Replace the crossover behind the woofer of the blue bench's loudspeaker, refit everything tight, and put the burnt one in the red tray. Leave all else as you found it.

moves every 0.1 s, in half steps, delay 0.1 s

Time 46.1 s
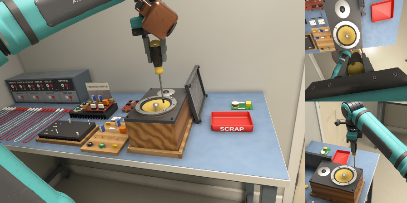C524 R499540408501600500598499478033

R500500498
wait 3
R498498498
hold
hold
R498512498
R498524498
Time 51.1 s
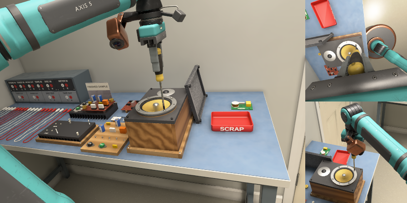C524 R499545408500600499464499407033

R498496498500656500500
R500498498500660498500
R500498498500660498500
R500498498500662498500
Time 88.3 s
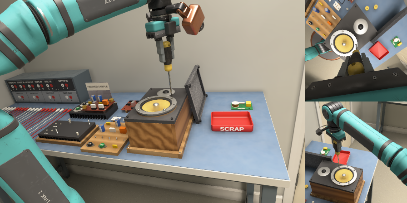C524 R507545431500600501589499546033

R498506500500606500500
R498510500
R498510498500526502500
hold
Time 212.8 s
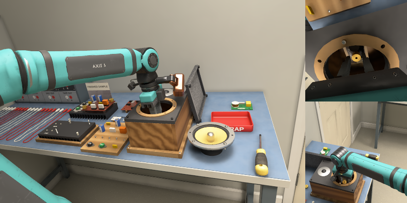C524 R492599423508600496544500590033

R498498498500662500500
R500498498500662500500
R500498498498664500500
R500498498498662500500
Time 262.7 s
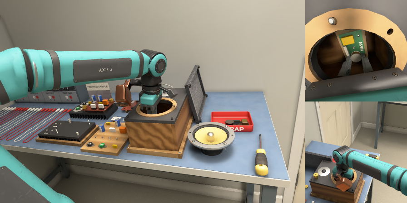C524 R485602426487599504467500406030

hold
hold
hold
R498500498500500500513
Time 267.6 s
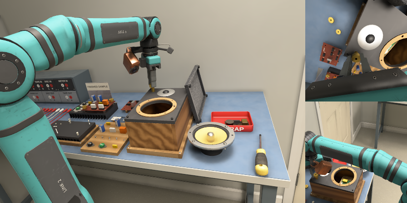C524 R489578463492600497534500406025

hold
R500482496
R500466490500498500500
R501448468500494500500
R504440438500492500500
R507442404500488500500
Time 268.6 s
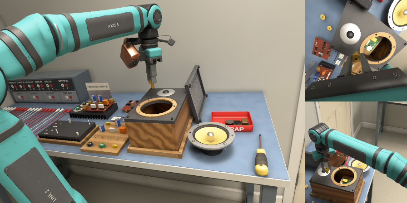C524 R490567443492600497542501409025

R508564374498486498500
R507588408
R504606442
R501612472
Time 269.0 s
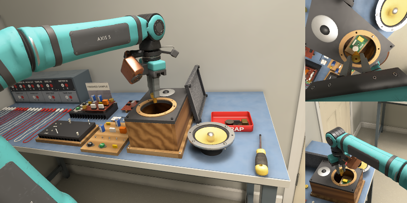C524 R492579425492600496548500412025

R500608488
R500588494
R500566496
R500538496
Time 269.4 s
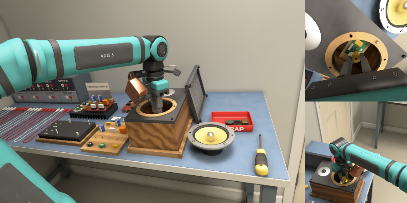C524 R492593424493600496549500413025

hold
R498506498
hold
hold
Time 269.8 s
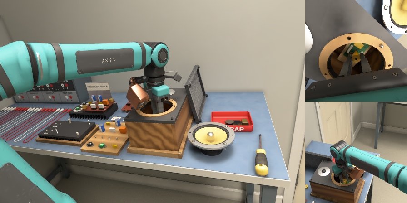C524 R492596423493600496548500413025

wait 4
R500498498
R502500498
R502504498
R502506498
R500510500
R500510498
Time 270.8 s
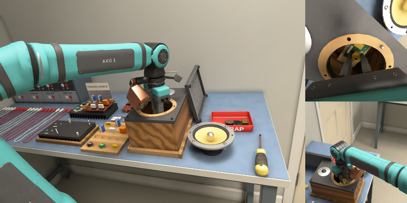C524 R492597423493600496548500413025

R498510498
R498512498
R500512498
hold
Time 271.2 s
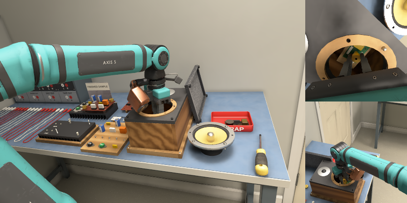C524 R492598423493600496548500413025

R500502498
hold
hold
R500500498500548500500
R500500498500598500500
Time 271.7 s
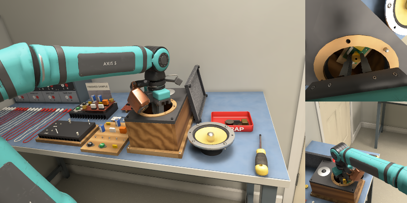C524 R492599423492600496548500412025

R500500498500640500500
R500500498500656500500
R500500498500662500500
R500500498500662500500
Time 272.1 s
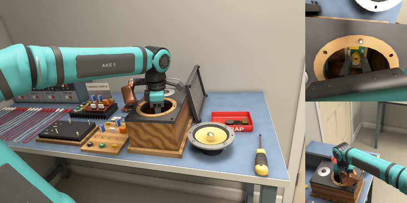C524 R492599423492600502475500403025

R500500496500660500500
R500500496500658500500
R500500496500656500500
R498500498500654500500
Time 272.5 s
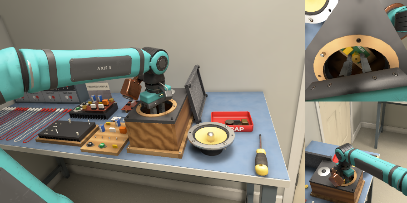C524 R492599423495600507418500443025

R498500498500652500500
R498500498500650500500
R498500498500648500500
R498500498500648500500
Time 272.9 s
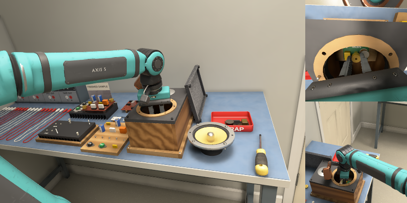C524 R492599423502600508404500527025

R498500498500648500500
R498500498500648500500
R498500498500648500500
R498500498500648500500
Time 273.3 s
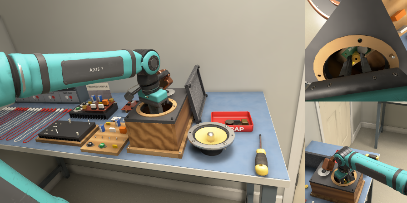C524 R492599423507600505441500581025

R498500498500648500500
R498500498500650500500
R498500498500652500500
R498500498500654500500
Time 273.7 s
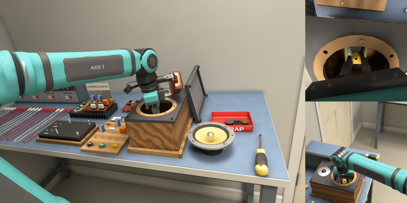C524 R492599423508600498523500597025

R498500498500656500500
R500500500500658500500
R500500500500662500500
R500500500500666500500
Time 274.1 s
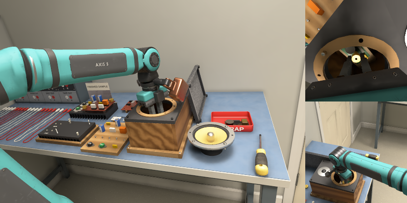C524 R492599423505600493580500560025

R500500500500668500500
R500500500500666500510
R500500498500632500508
R500500498500582500500
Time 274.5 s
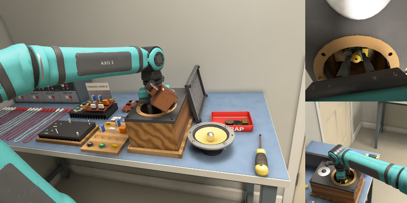C524 R492600424498600492598500479035

R498496496500502500500
R498494498500428500500
R498494498500374500500
R498494498500350500500
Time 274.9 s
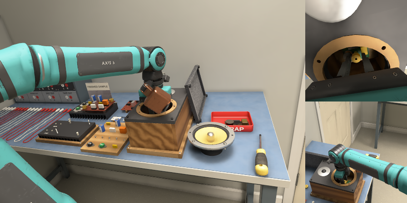C524 R492599423498600492597500475033

R500496498500340500500
R500496498500338500500
R500498498500338500500
R500498498500340500500
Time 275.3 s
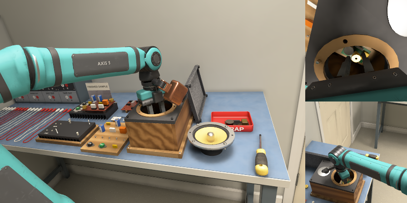C524 R492599423504600493585500553033

R500498498500344498500
R500498498502348498500
R498498498502350500500
R498498498500350500500
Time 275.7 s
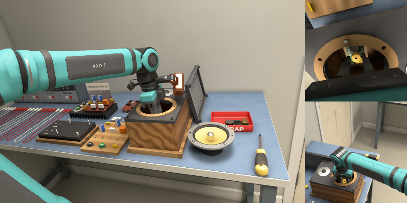C524 R492599423508600498521500598033

R500498498500352500500
R500498498502352500500
R500498498502352500500
R500498498502352500500
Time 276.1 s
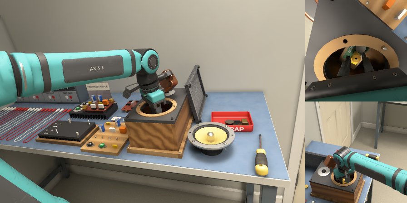C524 R492599423507600505440500580033

R500498498500352500500
R500498498500352500500
R500498500500350500500
R498498500500350500500
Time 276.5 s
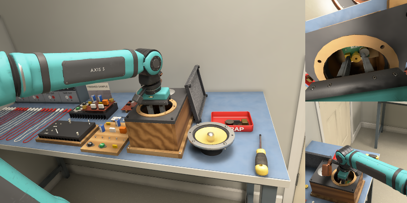C524 R492599423502600508401500517033

R500498498500350500500
R498498498500348502500
R498498498500344502500
R500498498500342502500
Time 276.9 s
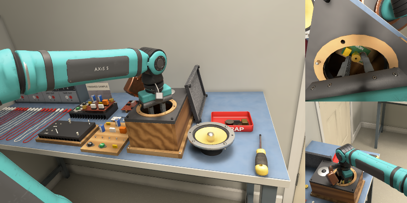C524 R492599423496600507418500443033

R500498498500340500500
R500498498500338500500
R498498498500336500500
R500498498498334500500
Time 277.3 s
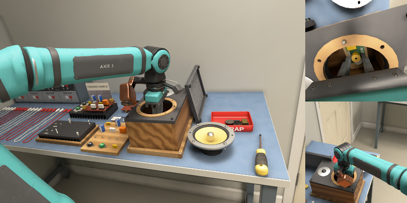C524 R492599423492600502476501403033

R500498498498358500500
R500498498498404500500
hold
R498498498500480500500
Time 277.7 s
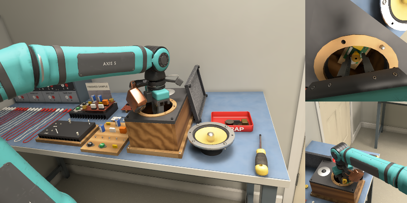C524 R492599423493600496546500411033

hold
hold
hold
hold
R500498498500500500467
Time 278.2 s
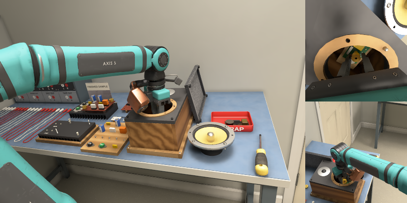C524 R492599423493600496548500412033

hold
hold
hold
R500498498500526500500
R500498498500572500500
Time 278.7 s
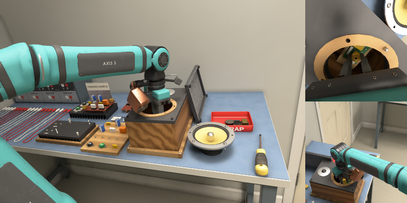C524 R492599423493600496548500412025

R500498498500618500500
R500500498500646500500
R500498498500658500500
R500498498500662500500
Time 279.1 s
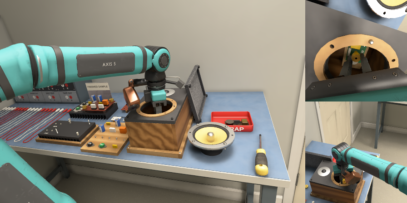C524 R492599423492600499505500400025

R500498498500662500500
R500498498500660500500
R500498498500658500500
R500498498500654500500
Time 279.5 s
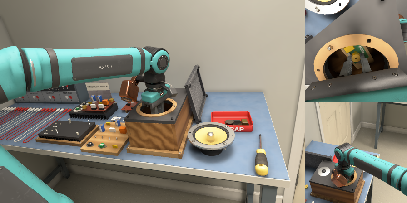C524 R492599424494600506431500428025

R500498498500652498500
R500498498500650498500
R500498498500650500500
R500498498502648500500
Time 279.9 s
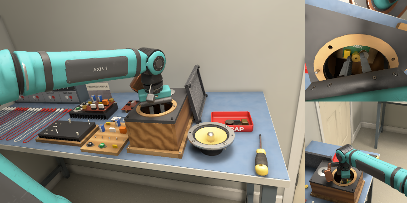C524 R492599424500600508400500498025

R500498498502648498500
R500498498500648498500
R500498498500648498500
R500498498500650498500
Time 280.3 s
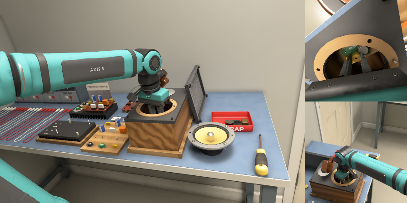C524 R492599424506600506433500574025

R500498498500650498500
R498498498500650498500
R498498498500650500500
R498498498500652500500
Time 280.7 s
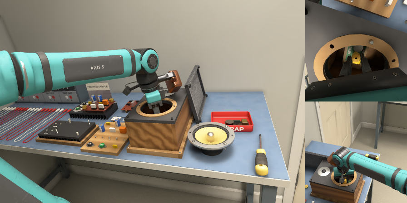C524 R492599423509600500504500600025

R498498498500654500500
R498498498500658500500
R498498498500660500500
R498498498500662500500
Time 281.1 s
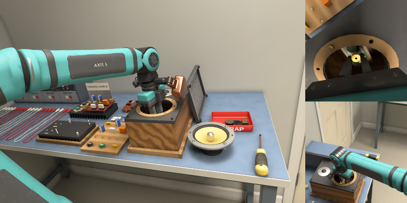C524 R492599423507600495566500575025

R498498498500662500500
R498498498500664500500
R498498498500652500510
R498498498500612500508
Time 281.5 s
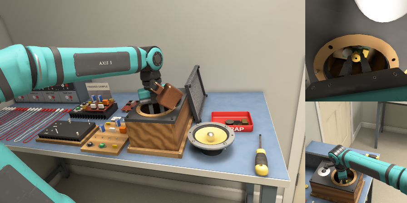C524 R492599423500600492600500491025

hold
R500500500
R500500500500496502500
R500498500500444500500
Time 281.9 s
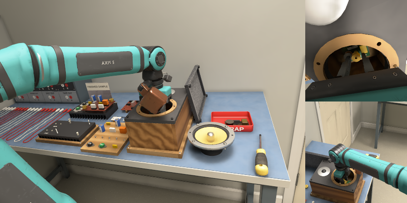C524 R492599423497600492589500455033

R500496498500396500500
R500496498500360500500
R500496498500344500500
R500498498500340500500
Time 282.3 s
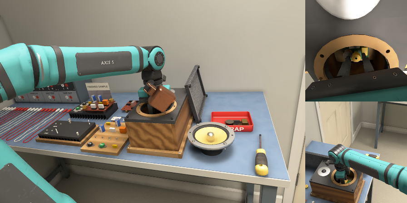C524 R492599423500600492600500502033

R498498498500338500500
R500498498500340500500
R500498498500342498500
R500498498500344498500
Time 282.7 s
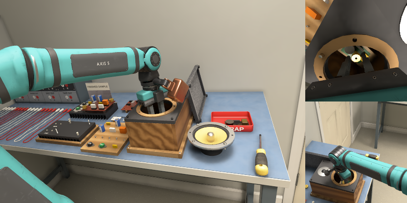C524 R492599423505600493574500567033

R498498498502348500500
R498498498502350500500
R500498500502352500500
R500498498502352500500
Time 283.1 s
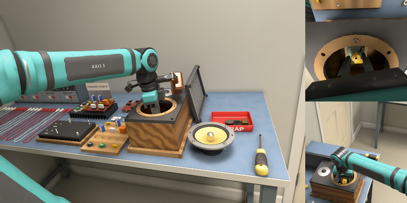C524 R492599423508600500495500600033

R500498498500352500500
R500498498500350500500
R498498500500350500500
R500498498502352500500
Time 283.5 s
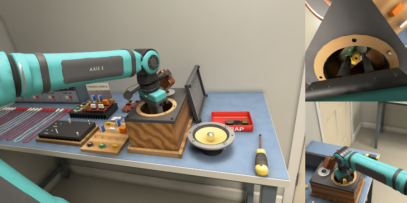C524 R492599423506600506427500568033

R500498498502352500500
R500498498500352500500
R500498498500350500500
R500498500500350500500
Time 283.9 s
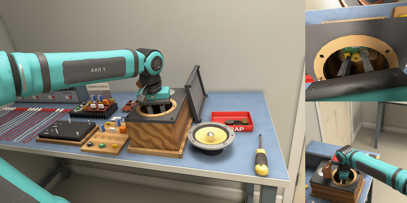C524 R492599423501600509400500509033

R498498498500346502500
R498498498500344502500
R500498498500340502500
R500498498500340500500
